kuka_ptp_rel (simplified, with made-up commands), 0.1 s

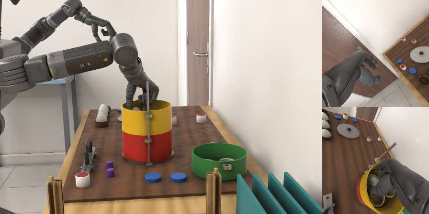R joints 106 57 -85 61 114 -81 -37, 583 -394 143, -16 4 -99, 71 70 -9, 28, tips 15 17 125, 15 77 126, 6 43 71, -10 40 61, -21 39 56. L joints 150 70 -105 122 86 -70 45, 467 262 300, 25 -5 -97, -95 16 -26, 25, tips 15 -27 125, 23 -66 125, 7 -67 125, -10 -40 66, -22 -39 59. Torso joints 187. Base. Camera 556 -1627 456, 8 97 -24, 100 -8 -2

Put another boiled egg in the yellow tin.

R: PTP_REL {A1 0.95, A2 -0.91, A3 0.36, A4 -1.51, A5 -0.20, A6 -1.33, A7 -0.02}
R: GRIP(27.6)
R: SET_middle({middle_x 0.0, middle_y 0.7, middle_z 1.1})
R: SET_ring({ring_x 0.1, ring_y -0.4, ring_z 1.4})
